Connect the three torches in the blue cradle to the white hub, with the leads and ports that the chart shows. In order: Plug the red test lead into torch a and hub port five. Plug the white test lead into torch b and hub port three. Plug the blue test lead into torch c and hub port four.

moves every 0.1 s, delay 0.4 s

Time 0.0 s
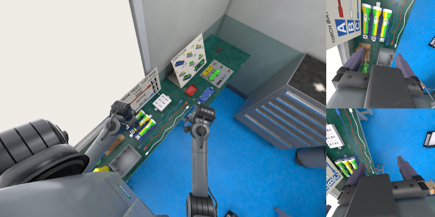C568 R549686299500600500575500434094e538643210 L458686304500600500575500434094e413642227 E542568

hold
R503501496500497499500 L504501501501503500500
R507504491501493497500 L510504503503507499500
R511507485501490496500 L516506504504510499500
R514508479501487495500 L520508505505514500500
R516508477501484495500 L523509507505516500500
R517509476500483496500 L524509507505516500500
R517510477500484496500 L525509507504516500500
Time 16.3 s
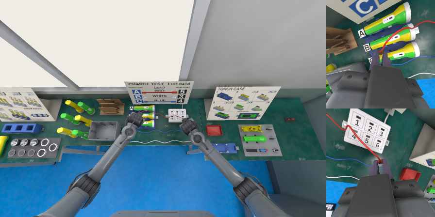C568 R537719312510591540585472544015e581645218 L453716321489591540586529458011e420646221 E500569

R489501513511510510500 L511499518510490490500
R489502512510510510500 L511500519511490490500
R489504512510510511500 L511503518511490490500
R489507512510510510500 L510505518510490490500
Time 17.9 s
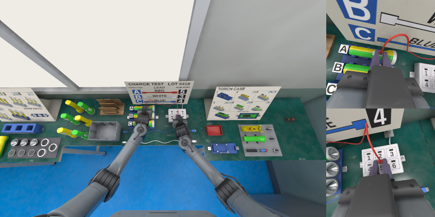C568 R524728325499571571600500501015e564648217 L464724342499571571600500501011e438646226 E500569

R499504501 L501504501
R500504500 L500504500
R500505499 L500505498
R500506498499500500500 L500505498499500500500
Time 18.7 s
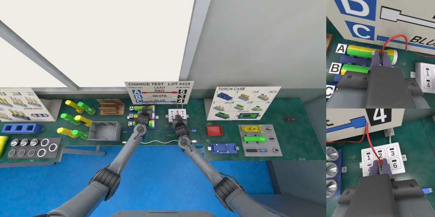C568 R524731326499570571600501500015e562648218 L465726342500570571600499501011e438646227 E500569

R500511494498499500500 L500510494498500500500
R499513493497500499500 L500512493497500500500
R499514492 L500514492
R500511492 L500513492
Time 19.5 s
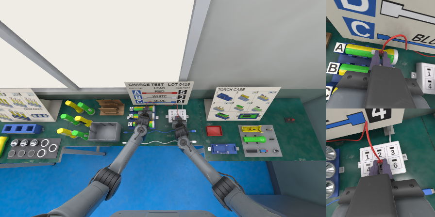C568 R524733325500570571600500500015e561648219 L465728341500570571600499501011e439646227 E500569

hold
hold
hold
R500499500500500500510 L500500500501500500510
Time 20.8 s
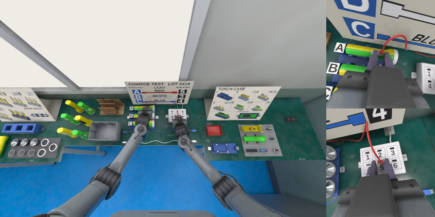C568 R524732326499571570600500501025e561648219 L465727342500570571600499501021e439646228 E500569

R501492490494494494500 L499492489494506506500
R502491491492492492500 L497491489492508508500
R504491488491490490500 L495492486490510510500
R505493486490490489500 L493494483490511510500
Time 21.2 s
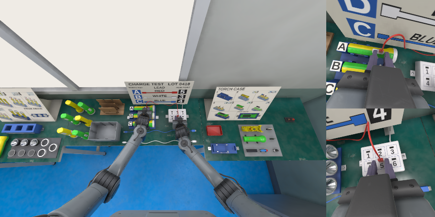C568 R524730322499572570600500502025e564648215 L465725338500572570600500500021e436647223 E500569

R506494487490490490500 L492495483490510510500
R506494488490490490500 L491496483490510510500
R507495487490490489500 L491496484490510510500
R507496487490490490500 L490497483489510510500
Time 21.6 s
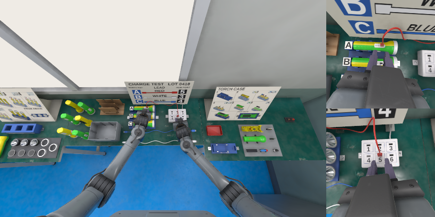C568 R526726317501580560598487516025e570647214 L463721332499580560598513485021e430647221 E500569

R507497487489490490500 L489498483489510510500
R509497487489490489500 L489499482490510510500
R508497488490490490500 L488499483490510510500
R509498488490490490500 L487500483489510511500
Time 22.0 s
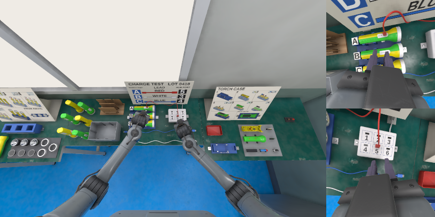C568 R529723311506588546590475536025e576646216 L458719324493589546590525465021e424647220 E500569

R509498487490490490500 L487500482489510511500
R510498488490490490500 L486500482490510510500
R510499488489490489500 L486501482490510510500
R510500488489490489500 L487502482489510510500
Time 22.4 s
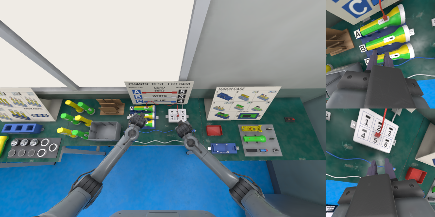C568 R532722305514593535579469552025e579645219 L454718317486593534581531449021e418646222 E500569

R510500488490490490500 L486501482489510510500
R510501487490490490500 L486502482490510510500
R511501487490490490500 L485503482490510510500
R511501489490490490500 L484503482490510510500
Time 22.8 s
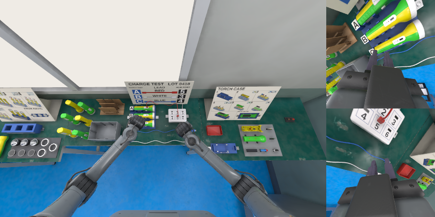C568 R536721300525594523564466569025e581644223 L448718308475594522566533433021e413644223 E500569

R511502489489490490500 L485504482489510510500
R511503488489490490500 L485505482489510510500
R511503488490490489500 L485505482490510510500
R511504489490490489500 L484506482490510510500
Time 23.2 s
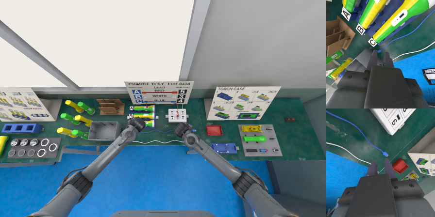C568 R541721294536592514547469583025e582643225 L441719300463592513549530418021e409643224 E500569

R510506489490490490500 L484507482490510510500
R511507488490490490500 L485508482489510510500
R511508488490490490500 L485510482489510510500
R510510489490490490500 L486512483490510510500
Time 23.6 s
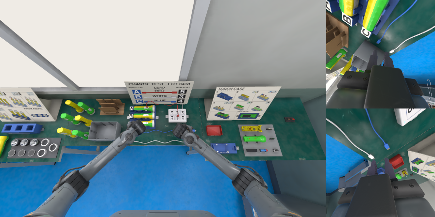C568 R546723289550587506529477593025e581643229 L434721292451587505531523408021e406641226 E500569

R509513490490490490500 L486514484491509510500
R508513491492492492500 L488514486492508508500
R506513493494494494500 L492513490494506506500
R503512497497497497500 L497512495497503503500
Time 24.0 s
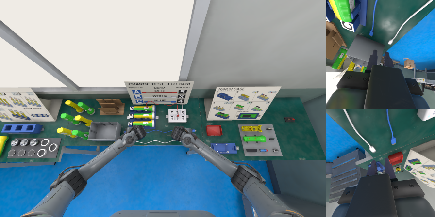C568 R551726284562578502510489599025e579642232 L428726284438578500512510401021e405641228 E500569

R501510499 L499511499
R500507500 L501507500
R500504500 L501503500
L500501500
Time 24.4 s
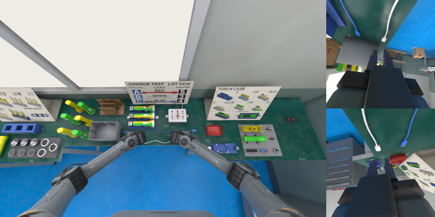C568 R554732281571571501498500600025e575642234 L423732279429571500501501400021e407641230 E500569

R500500500
hold
hold
R500506500 L500506500
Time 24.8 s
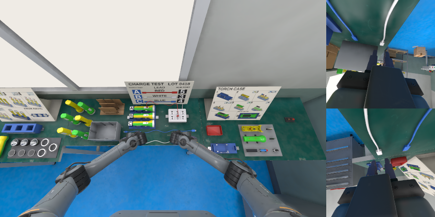C568 R554734281570571501499500600025e573643235 L423734279429571500501500400021e408641230 E500569

R500512500499500499500 L500512500499499500500
R499513500 L501513501
R499512501 L501512501
R500510500 L500510500
R500507499 L500507499
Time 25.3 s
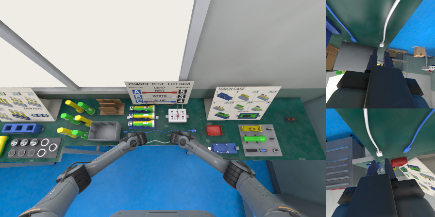C568 R555737280571570501499500600025e571643235 L423737278429571499502500400021e410641231 E500569

L500503500
hold
L500501500
hold
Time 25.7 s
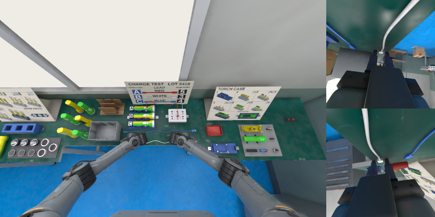C568 R554741280571570501499500600025e567643237 L423741279429571498502499400021e414642233 E500569

R500501500500499501475 L500501500500500500479
hold
R500501500500500500500
hold
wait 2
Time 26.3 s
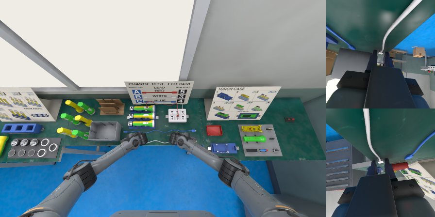C568 R554741281571571501498500600025e568643237 L423741279429570498502500400021e414642233 E500569

R500500499500500501500 L500500498
R499493500503503504500 L501493499503497497500
R498485501506506506500 L503484502506494494500
R497481505508508508500 L505480505508492492500
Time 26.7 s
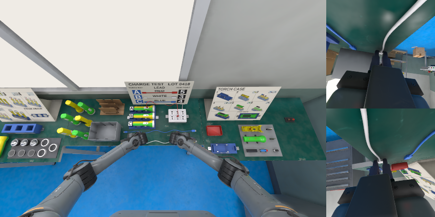C568 R554741281571570501498500600015e567643237 L423741279429571499502500400011e414642233 E500569

R496481509510510510500 L508481507510490490500
R496484511510511510500 L509483509511489490500
R495486512510511510500 L510485510510490490500
R495488513510510510500 L510486511510490490500
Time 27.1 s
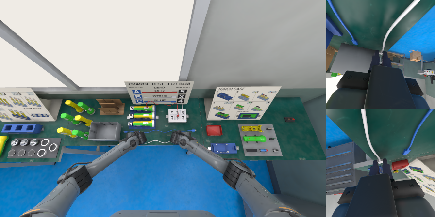C568 R553736282565576502507492599015e575643233 L425736280435576499510507401011e408641228 E500569

R495490513510510510500 L512488512511490490500
R494490515510510510500 L512490512511490490500
R494491516511510510500 L512490513510490490500
R494492516511510510500 L512490514510490490500
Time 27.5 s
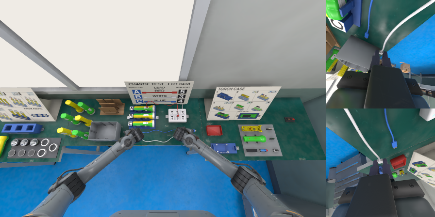C568 R551729287552585504525480595015e581643228 L429728284448586503528520406011e403641222 E500569

R495493516510510511500 L513491514510490490500
R494494517510510511500 L513492514511490490500
R493494517510510510500 L513492514511490490500
R493494517510510510500 L513493515510490490500
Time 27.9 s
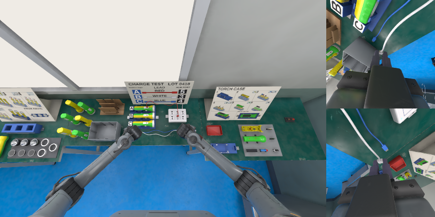C568 R548725295538592512546470584015e583643224 L435723291463592511549529418011e404642218 E500569

R494495518511510510500 L514494516510490490500
R494495518511510510500 L515494515511490490500
R493495518510510510500 L514494515511490490500
R493496518510510511500 L513494516510490490500
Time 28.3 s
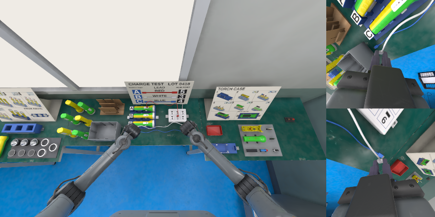C568 R545722302526594520561467572015e582644221 L440720297473594520563532430011e406643214 E500569

R494497518511510511500 L513494516510490490500
R495497519511511510500 L514495516511490490500
R493498519510510510500 L514496516511490490500
R493498519510510510500 L513497517511490490500
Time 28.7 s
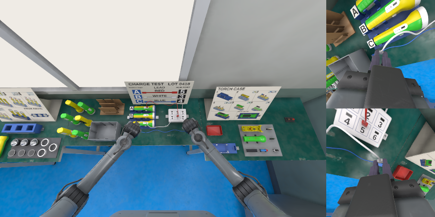C568 R542720310515593532577468556015e580645218 L446718304484594531578531446011e409645212 E500569

R494498519510510510500 L514497516510490490500
R495499519510510510500 L513497516510490490500
R494499520511510511500 L513498516511490490500
R494501519511510511500 L513500516511490490500
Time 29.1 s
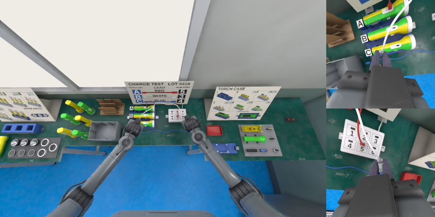C568 R540719318507589545589474537015e576646216 L453716311493589545590525465011e414646210 E500569

R495502518510510510500 L514501516510490490500
R495504519510510510500 L513502517510490490500
R495506519510510510500 L512505516510490491500
R496511514508508508500 L509511512508492493500
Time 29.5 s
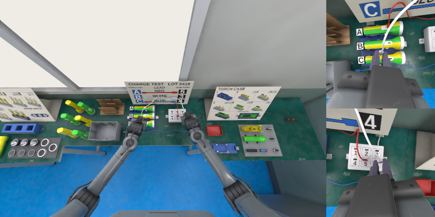C568 R537719327501582558597485519015e570647216 L459715318498582558597515483011e420647209 E500569

R497516509506506505500 L507515508506495495500
R498515504503503503500 L503514504503497497500
R499511501 L500511501501499499500
R501507500 L501508499
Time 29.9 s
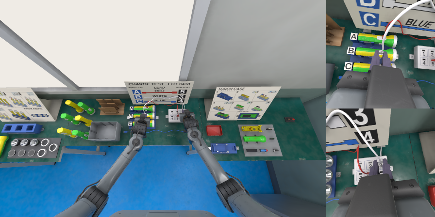C568 R535723335499573569600498504015e563648218 L464718325499573568600503498011e429648211 E500569

R500504500 L501505499
R500502500
hold
R500501500
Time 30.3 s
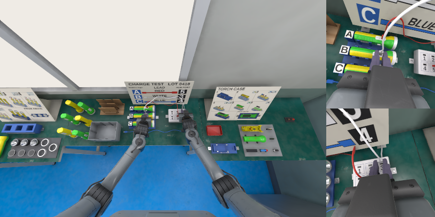C568 R535728336499571571600500501015e560647221 L465723326499571571600500501011e431648212 E500569

hold
hold
hold
R500502501 L500503501
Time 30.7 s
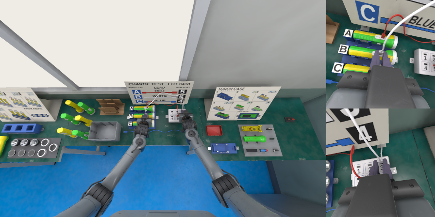C568 R535729336499571571600500501015e560647221 L465724326499571571600500501011e431648213 E500569

R500504501 L501505501
R499504501 L501505501
R499504500 L501504500
R500505498 L500505499
R500506497 L500506497499500500500
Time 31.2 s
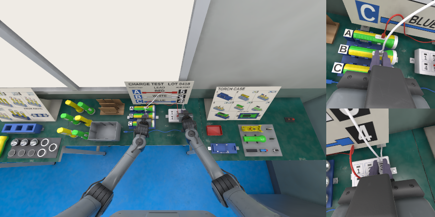C568 R535729336499571571600500501015e560647222 L465724326499571571600500501011e432648213 E500569

hold
R500504498499500499500
hold
hold
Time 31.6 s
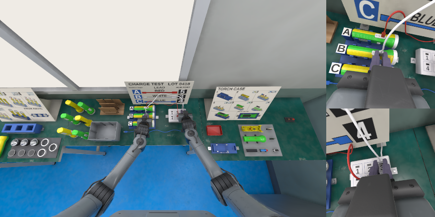C568 R535731336499570571600500501015e559647223 L465726326499570571600500501011e432648214 E500569

R500507496 L500507496
R500511494498500500500 L500510494498500500500
R500513493497500500500 L500512493497500500500
R500514493 L499514492
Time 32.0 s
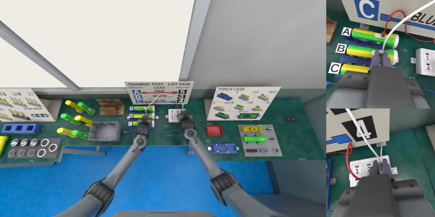C568 R535731336500570571600500501015e559647223 L465726326499570571600500501011e432648214 E500569

R500512492 L499512492
R500510493 L499510493
R500505496497499500500 L499505496497500500500
R500500499498499500500 L499501499498501500500
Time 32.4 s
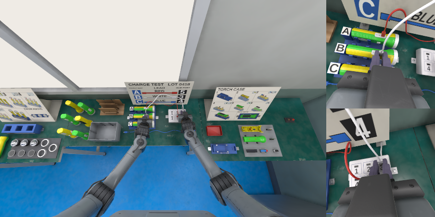C568 R535733336500570571600500500015e558647223 L465728326499570571600500501011e433648214 E500569

R500499500 L499500500
R500499500500500500500
hold
hold
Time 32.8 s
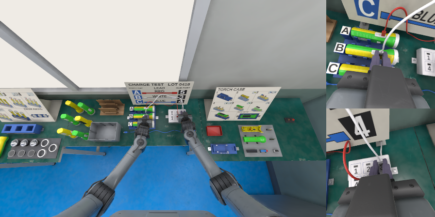C568 R535733336499570571600500501015e558647223 L465728326500570571600500500011e433649214 E500569

R500499500500500500510 L499500500500499500510
hold
hold
hold
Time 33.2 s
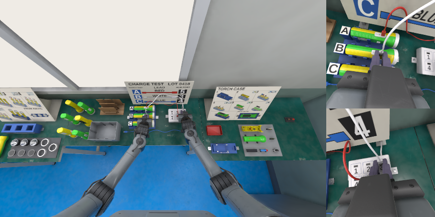C568 R535733336499571571600500501015e558647224 L465728326500571570600500500011e432648214 E500569

hold
hold
R500500498 L501499499
R500495494 L501494494
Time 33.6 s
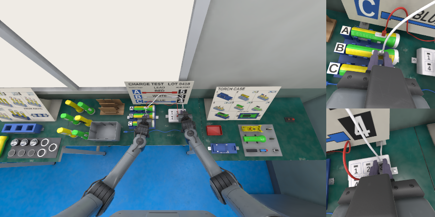C568 R534733336499570571600500501025e558647224 L465728326500571570600500501021e433648214 E500569

R500491490499500499500 L500490489500501501500
R500491487497497497500 L500490488497503503500
R500491490494494494500 L498492490494506506500
R502491491492492491500 L497491492492509508500
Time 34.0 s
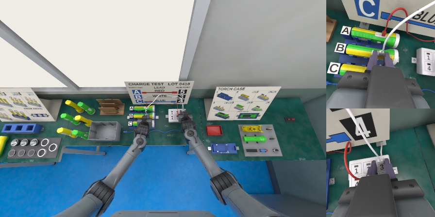C568 R535731335499570571600500501025e559647222 L465726325500571570600500501021e432648213 E500569

R502491489491490490500 L495492490491510509500
R503494487490489490500e517498501 L494494489490510510500
R504494488490490490500 L493495490490510510500
R505494491490490490500 L491495492490510509500
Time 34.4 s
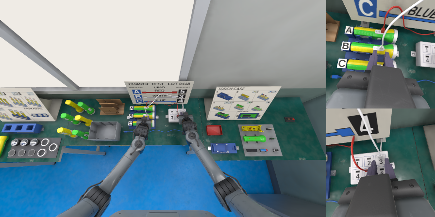C568 R535727331500576565599492509025e563648218 L464722321500576565599508492021e428648210 E500569

R504495490489490490500 L489496491490510510500
R504495489489490489500 L490497492490511510500
R506496490490490489500 L490498492490510509500
R505497490490490490500 L488499492490510510500
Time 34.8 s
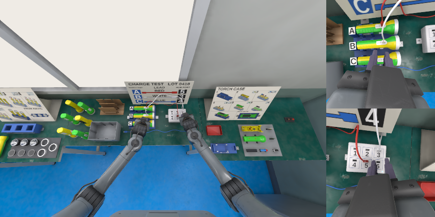C568 R537724325503585553594479527025e570647219 L461720316497585553595519474021e422647211 E500569

R505497490490490490500 L488499492490510510500
R506498491490490490500 L488499493490510509500
R507498491490490490500 L488500493490511510500
R507499491489490490500 L487500494490510510500
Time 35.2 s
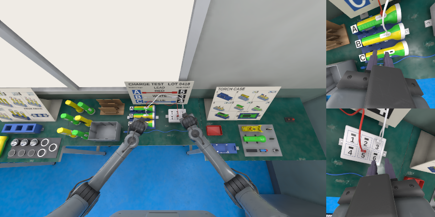C568 R539722320511591540584470546025e574646222 L456719312491591540585528456021e417646215 E500569

R506499491489490490500 L486501493489510510500
R506499491490490489500 L486501493490510510500
R507500491490490489500 L486502493490510509500
R507500491490490490500 L486502494490510509500
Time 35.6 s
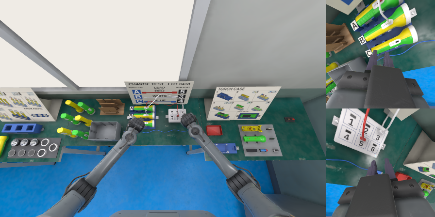C568 R542722316520594528570467563025e576644226 L451718309482594528572532439021e414645219 E500569

R507500491490490490500 L485502494490510510500
R507501491490490490500 L485503494490510510500
R507502492490490490500 L485504494490510510500
R508503492489490490500 L485505494490510510500
